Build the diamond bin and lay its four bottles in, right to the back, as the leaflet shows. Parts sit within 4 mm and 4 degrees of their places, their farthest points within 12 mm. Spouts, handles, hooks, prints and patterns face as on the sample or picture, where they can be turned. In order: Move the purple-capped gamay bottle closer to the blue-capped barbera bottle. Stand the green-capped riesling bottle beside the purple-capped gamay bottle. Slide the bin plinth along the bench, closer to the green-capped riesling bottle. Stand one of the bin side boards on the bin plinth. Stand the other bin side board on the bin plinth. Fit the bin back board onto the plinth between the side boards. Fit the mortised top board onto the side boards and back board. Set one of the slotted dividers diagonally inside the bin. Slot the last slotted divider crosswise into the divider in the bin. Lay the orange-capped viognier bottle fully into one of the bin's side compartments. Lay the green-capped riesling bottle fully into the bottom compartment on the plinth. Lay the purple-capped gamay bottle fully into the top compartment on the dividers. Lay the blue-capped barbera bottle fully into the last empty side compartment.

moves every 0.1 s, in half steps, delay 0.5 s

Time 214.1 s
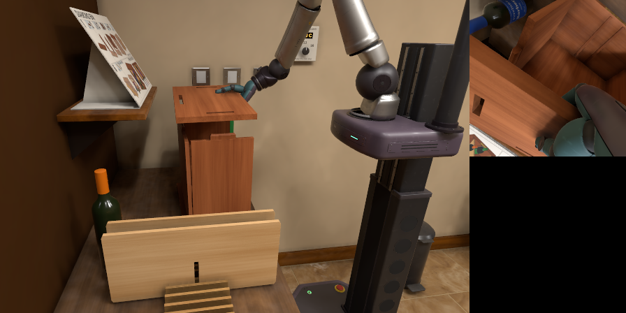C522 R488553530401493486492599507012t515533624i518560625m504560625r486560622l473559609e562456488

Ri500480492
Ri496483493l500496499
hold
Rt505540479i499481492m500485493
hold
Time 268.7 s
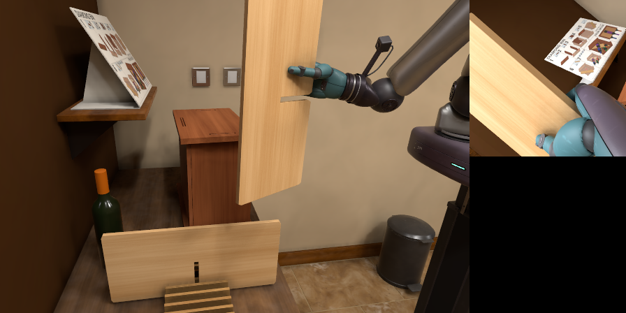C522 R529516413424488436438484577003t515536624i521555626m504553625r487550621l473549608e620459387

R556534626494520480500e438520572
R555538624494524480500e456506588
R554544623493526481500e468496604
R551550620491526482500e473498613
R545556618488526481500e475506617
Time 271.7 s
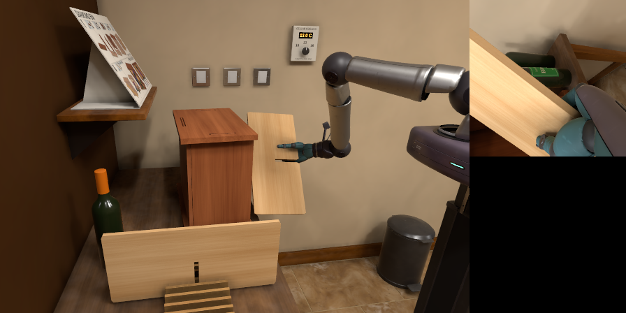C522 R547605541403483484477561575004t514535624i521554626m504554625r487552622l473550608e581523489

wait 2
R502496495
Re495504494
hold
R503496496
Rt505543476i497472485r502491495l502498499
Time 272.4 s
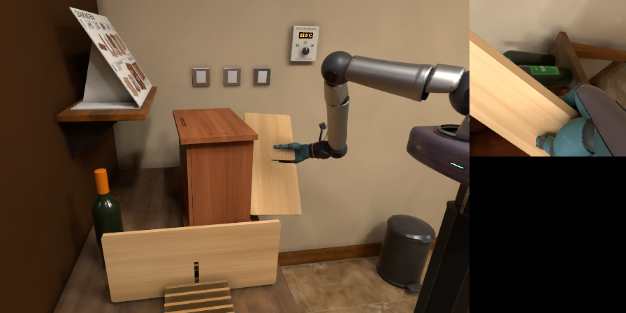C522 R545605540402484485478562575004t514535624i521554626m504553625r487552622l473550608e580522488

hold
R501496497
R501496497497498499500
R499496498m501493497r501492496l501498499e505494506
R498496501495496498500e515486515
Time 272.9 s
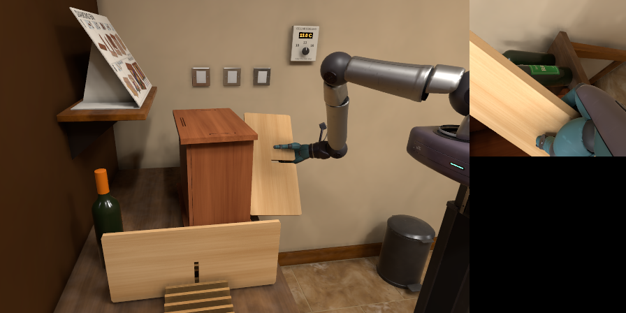C522 R545605540402484485478562575004t514535624i521554626m504553625r487552622l473550608e579523487

R496494502495496498500
R497494504495496498500e518482518
hold
R502496499497498499500
Rt506543475
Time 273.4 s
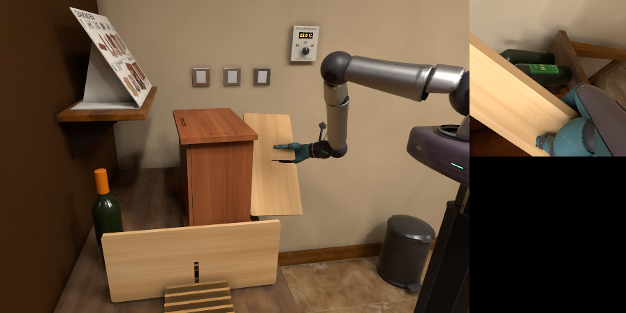C522 R545605539402484484478563575004t515535624i522554626m504553625r488552621l474550608e579522487

hold
hold
R489498492
R479502486497500504500
R468504481
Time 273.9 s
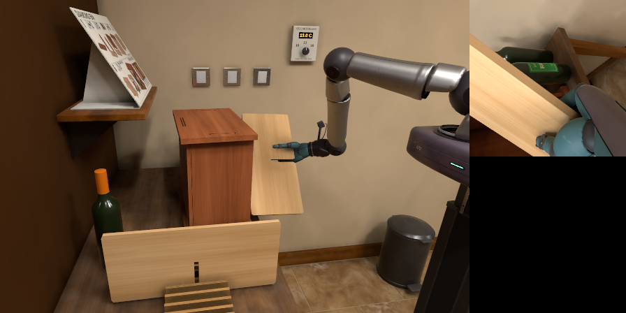C522 R544605540403485483477565573004t515535624i522554626m504554625r488552621l474550608e582520489

R468506481
R468502485497498499500
R470496491498496496500
R472488499499492494500
R474484502501490493500
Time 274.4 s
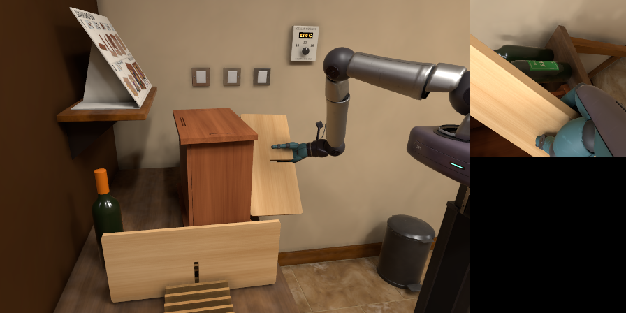C522 R542606539403485482477565573004t515535624i522554626m504554625r488552621l474550608e582519489

R474484502501492493500
R475486499502494495500
R483492498
R492494497
hold
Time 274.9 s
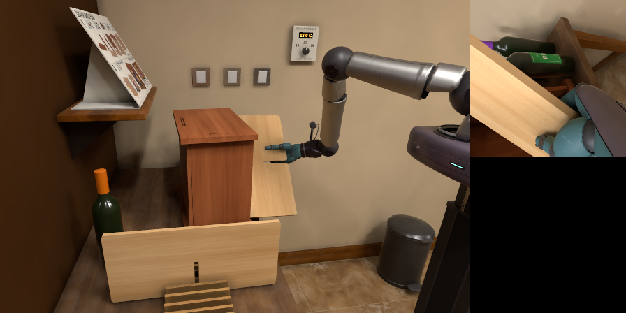C522 R535606537403487480476565572004t515535624i522554626m504554625r488552621l474550608e580519487

Rt507543475l500498499
hold
R502496499
R494496497
R480498492
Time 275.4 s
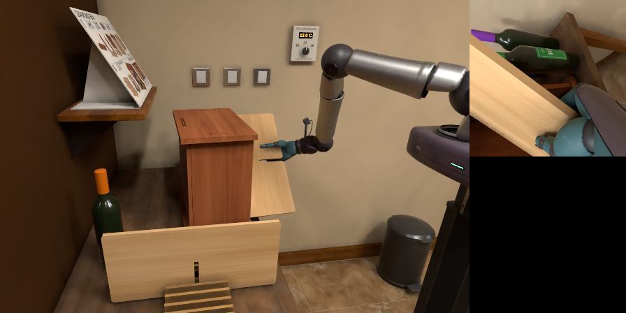C522 R531604537403490476476565572004t515535624i522554626m504554625r488552621l474550608e579517485

R462498488e498494496
R449498484e501488497
R446496483497502499500
R450498481
R462498484
R478498489
hold
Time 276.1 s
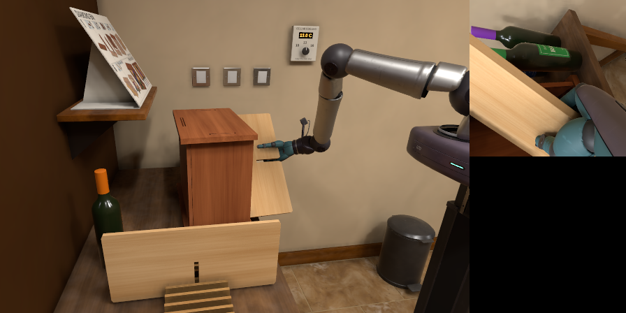C522 R527604536403490476476565572004t515535624i522554626m504554625r488552621l474550608e578517484

hold
hold
hold
R485498492
R467498488
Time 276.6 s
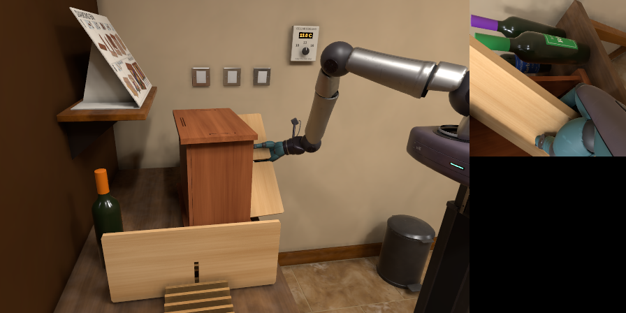C522 R519604534403491477477565572004t516535624i522554626m504554625r488552621l474550608e578515483

R448496482496500502500
R437498479
R432498477497502504500
R429498476e479514473
R431498475
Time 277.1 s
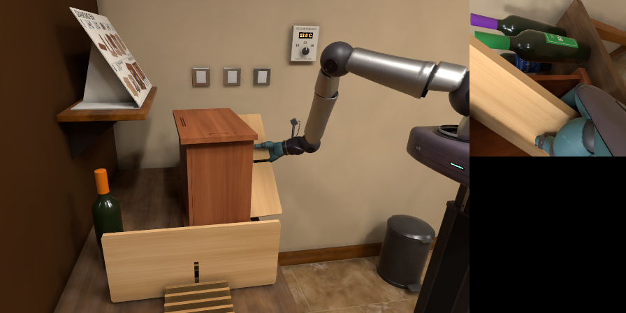C522 R516604534403490477477565572004t516535624i522554626m504554625r488552621l474550608e577516482

R431498475
R437498479
R442498480e495510494
R453496484e501504502
R461496486e504504507
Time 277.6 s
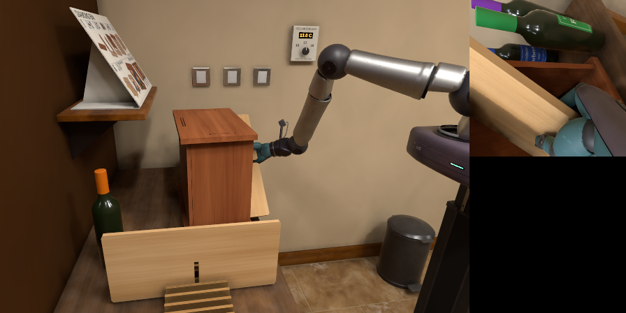C522 R502604530403489478476565572004t516535624i522554626m504553625r488552621l474550608e574518478

R477496490e504502507
R486496491e502500504
hold
hold
hold
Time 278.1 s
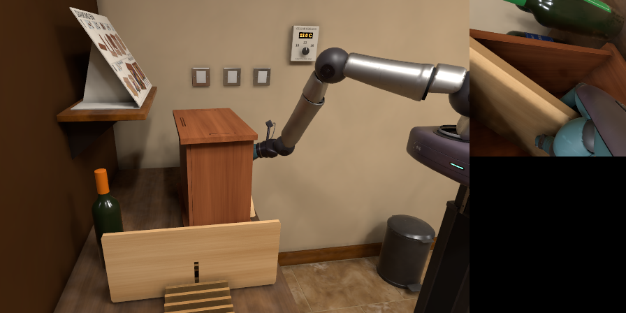C522 R492604527403489478476565572004t516535624i522554626m504553625r488552621l474550608e572519476

hold
R501496497
R497496495
R493496495497502499500
R492496493
R490496494
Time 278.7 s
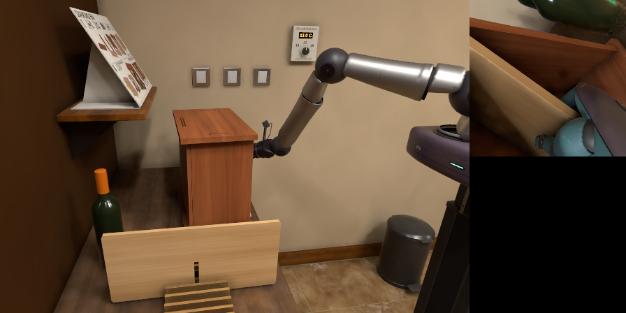C522 R489604526403489478476565572004t516535624i522554626m504554625r488552621l474550608e573520477

R490496494
R489496492498502501500
R489496492t508543475m500494497r501493496
hold
R492496493497502499500
R501496497498500501500
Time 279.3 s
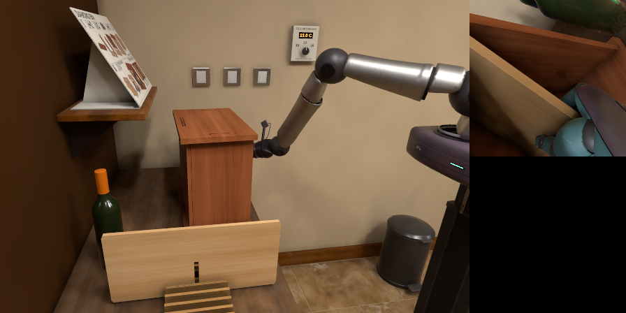C522 R488604526403489478477565572004t516535624i522554626m504554625r488552621l474550608e572520476

hold
hold
R501496497
hold
hold
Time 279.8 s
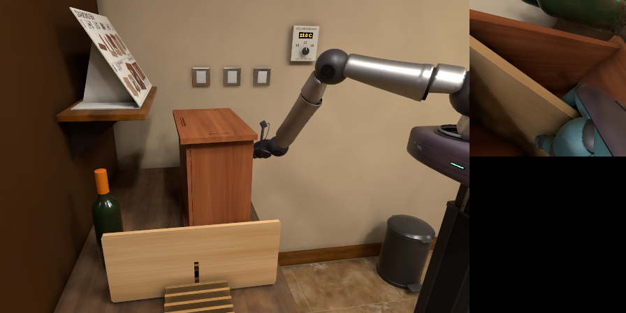C522 R487605526403489479477565572004t516535624i522553626m504553625r488552620l474550608e572520476

R502496499498500501500
Rr501494497
hold
hold
hold
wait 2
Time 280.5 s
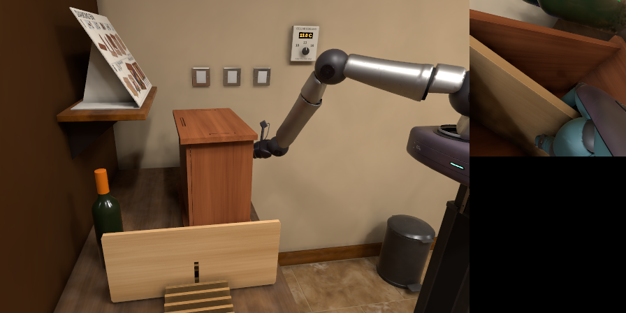C522 R487605526403489478476565572004t516535624i522554626m504554625r488552620l474550608e572520476

hold
R504498498500500500500t505534484i497478489m500495498r500496498
Rt502512496i499492497m500498499r500498499l500499500
Rt500499500i500501500m500501500r500501500l500501500
Rt500497500i500503500m500503500r500503500l499502500
Rt500496500i500505500m500505500r500505500l499507501
Rt500487499i500518500m500515500r500512501l499522501
Rt500490500i500519499m501517500r500511500l499519500
R501498497t500494500i499510498m500510500r500512501l500509500
Ri499500499m500502500l500504500
Rt500501500i499496500
R504498500r500501500l500502500
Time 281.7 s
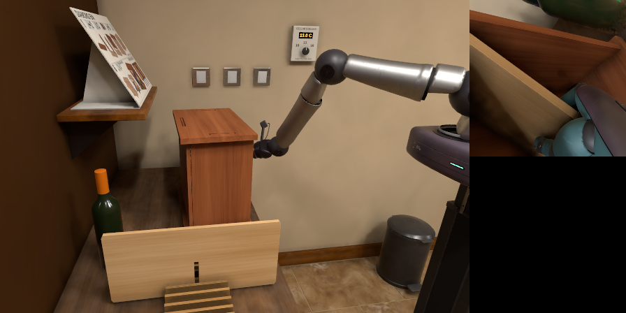C522 R487605526403489478476565572011t516532624i522558627m504557625r487556621l473553608e572521477

R522496502500502500500
R544496507
R574496513
R598498519500502500500
R613496523500500500500e523476527
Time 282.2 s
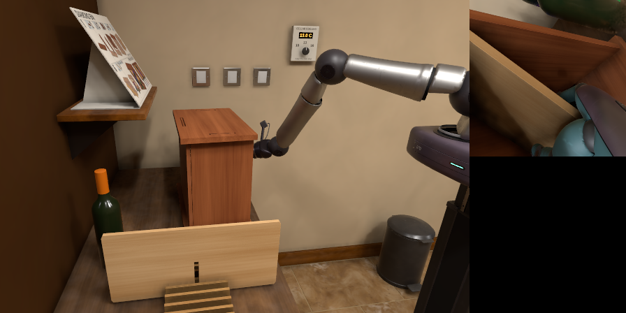C522 R487605526403489478476565572033t516523624i521571625m504570625r487570622l473572609e573520477

R618496515503494501500
R608492496510482502500
R594490474517470502500
R579488457522462504500
R570488448525460505500
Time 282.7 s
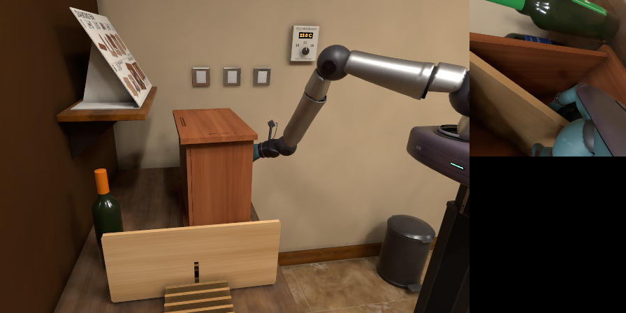C522 R496604528403489479477565572032t516523624i521570626m504570625r487570622l473572609e575517479

R564488445525458505500
R564488445525458505500e499510503
R564486445525458505500e497508499
R563486443525456505500e497508499
R558486443524456508500e496508497
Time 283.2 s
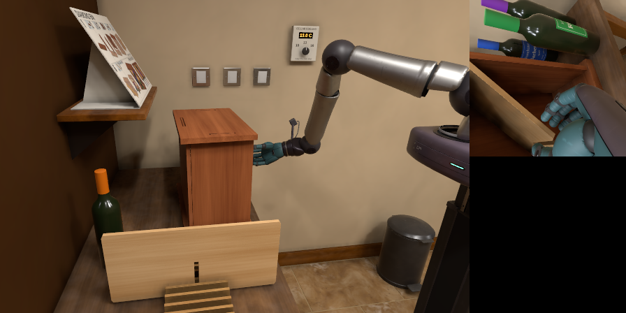C522 R518603526407491466467560573032t516523624i521570626m504570625r487570622l473572609e579514484

R555484445524456508500
R550486445524458508500
R548486444524458508500
R542486442523458510500
R538486442523456510500e497496495
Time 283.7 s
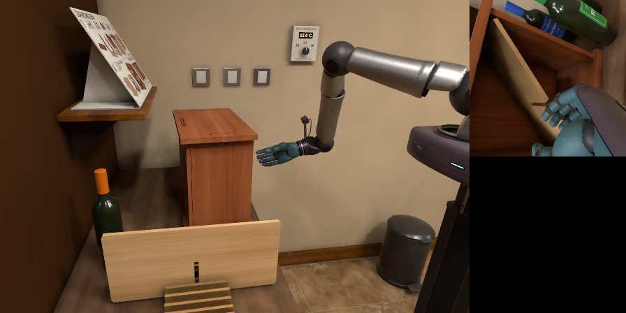C522 R532601513421497438444545569032t516523624i521570626m504570625r487570622l473572609e579515485

R531488443522456511500e507486505
R528488445522458511500e516474514
R523488445522458511500e524466519
R521488444523458513500e514472509
R514486443521456514500e506474499
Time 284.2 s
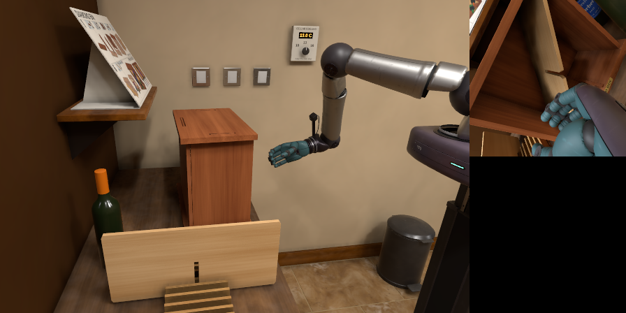C522 R543599500446508416421529553032t516523624i521570626m504570625r487570622l473572609e578516483

R511488443519456515500e504474495
R506488443519456515500e498476488
R506488443519458515500
R505488444519458515500
R506488445518460513500
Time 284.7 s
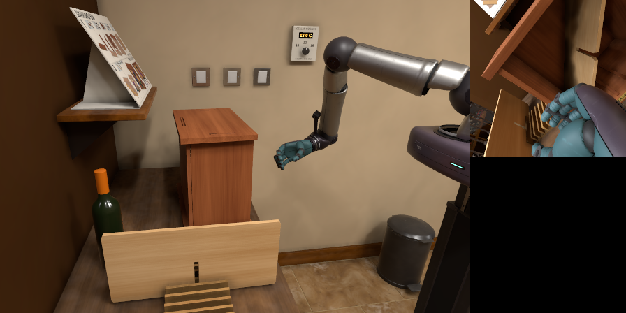C522 R549597489470518406407516533032t516523624i521570626m504570625r487570622l473572609e580512485

R505492461514470509500
R504496478507484505500
R503498494
hold
hold
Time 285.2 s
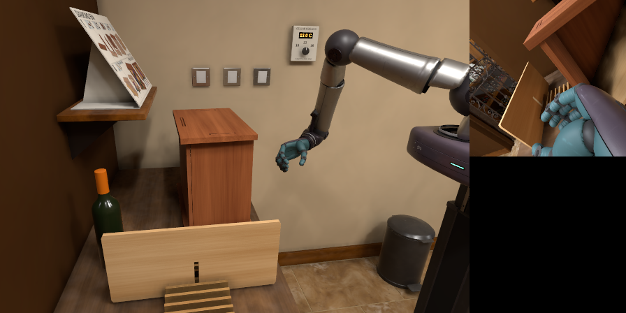C522 R551595477498529404400503503032t516523624i521570626m504570625r487570622l473572609e579507482

R503496480505486506500
R504492460512472510500
R505488444518460513500
R505488441519458515500
R507488440519458515500
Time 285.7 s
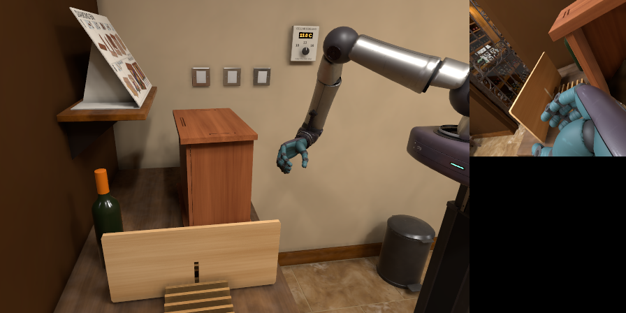C522 R552595472509535407400499490032t516523624i521570626m504570625r487570622l473572609e577506478

R507488440519458515500
R505488439519458515500
R504490437519458515500
R498490436518458518500
R496490432518458518500
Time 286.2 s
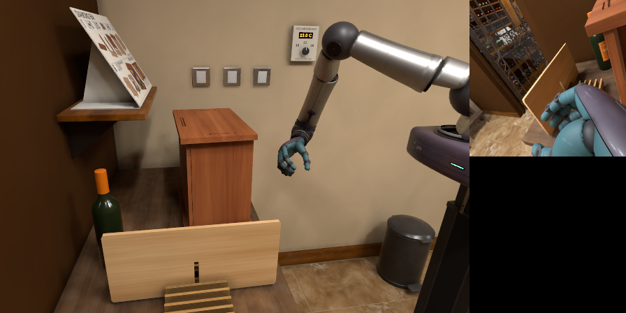C522 R553594464525545414405494469032t516523624i521570626m504570625r487570622l473572609e574503472

R490492429517458520500
R485492427518458522500
R479494425516460523500
R476494423516460526500
R469496419514462527500
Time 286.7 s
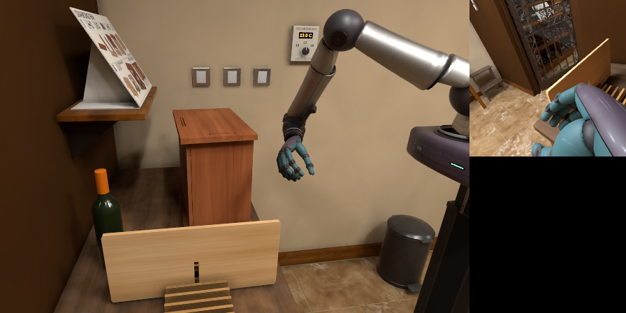C522 R554592452543559432420490441032t516523624i521570626m504570625r487570622l473572609e570497458

R464496417513462529500
R460498415513464529500
R455500413511464530500
R450500411511464530500
R447500410510464533500
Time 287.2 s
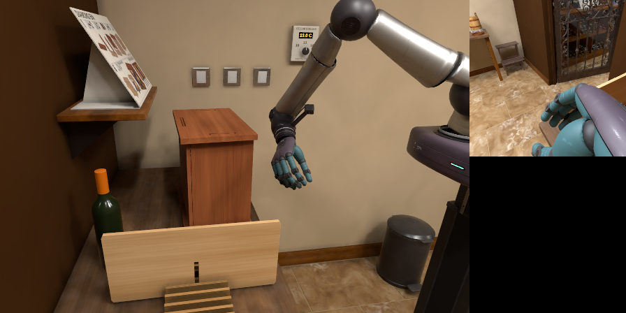C522 R550592437549574455443488419032t516523624i521570626m504570625r487570622l473572609e570490443

R445500411510466533500
R445502411509466534500
R445502411509466534500
R445502411509466534500
R445502411510466533500
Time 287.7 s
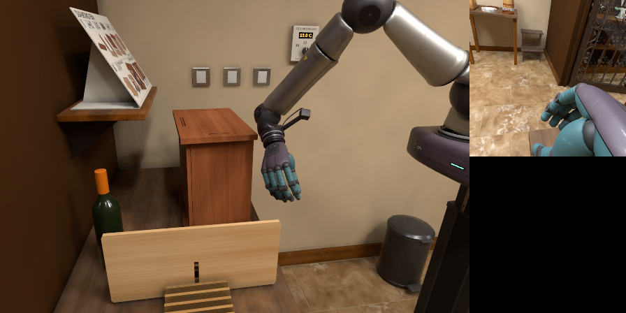C522 R540592420541587474470486406032t516523624i521570626m504570625r487570622l473572609e571486429

R445504411510466533500
R447504415509466531500
R450504420507468530500
R460500435507472526500
R471500452506480520500
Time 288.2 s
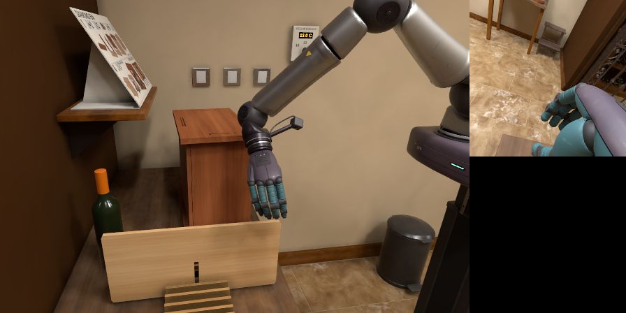C522 R527593401524597489498489401032t516523624i521570626m504570625r487570622l473572609e572486416

R484500474504488512500
hold
hold
R501498502498500501500
hold
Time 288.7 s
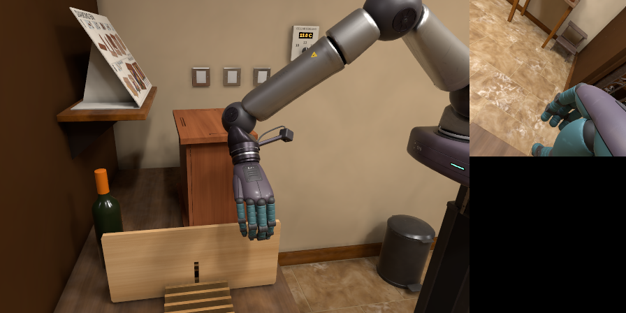C522 R516595385504600499522498403032t516523624i521570626m504570625r487570622l473572609e573490406

hold
B502497500
B508486500
B516472500
B524460500
B528454500
